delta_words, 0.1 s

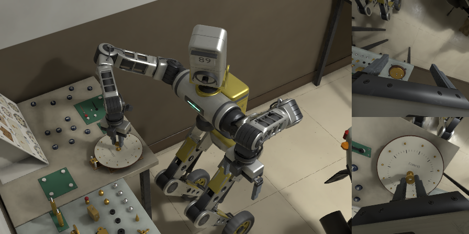R -225 1395 1256, 0 100 0, 92 0 -40, 22. L 206 1135 859, 0 100 0, 62 0 -78, 110. Base. Camera 1469, 1 70 71, 100 -1 0

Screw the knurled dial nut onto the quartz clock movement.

R left 1 down 15 near 1 tipaway 0 close 22 L right 0 B500500500
